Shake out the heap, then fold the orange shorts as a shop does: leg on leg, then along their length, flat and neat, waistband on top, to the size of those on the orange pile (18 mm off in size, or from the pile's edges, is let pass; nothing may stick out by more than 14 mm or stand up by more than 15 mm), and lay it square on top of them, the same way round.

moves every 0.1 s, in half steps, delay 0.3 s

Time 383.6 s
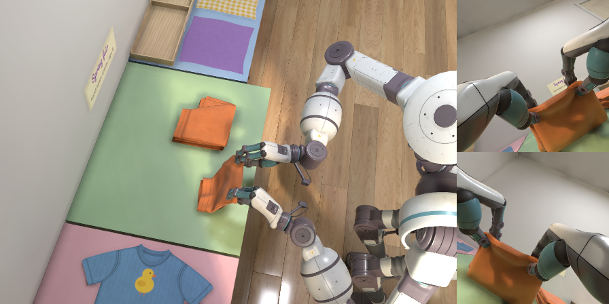C558 R529878476412547496454411498002t521545653i525569655m507567656e629871589 L523878444420547537543588480004t522459654i530435655m506435655e638927334

R484478514499500498500 L484478514t502476492i499517493m500507496e462488509
R494492507 Lt502477493i499516494
L500498500t501481495i499514495m500506497
hold
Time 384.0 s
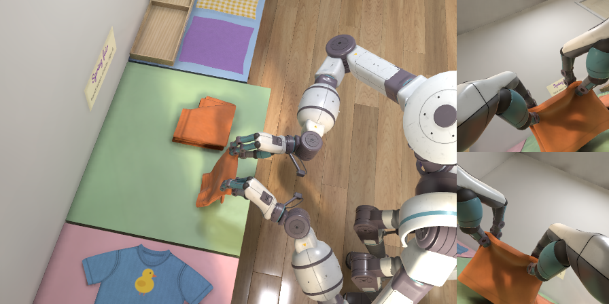C558 R524871480413548496452412497002t521545653i525569655m507567656e629865591 L518871448421548538544588479004t521459654i530435656m506435655e625924337

hold
hold
hold
hold
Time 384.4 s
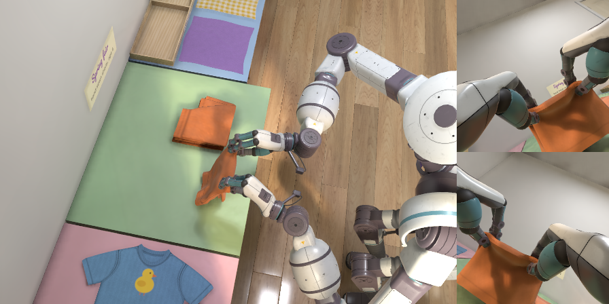C558 R524870481413549496451413498002t521545653i525569655m507567656e629864592 L517870449421549538544587479003t521459654i530435656m505435655e623924337

hold
hold
hold
hold
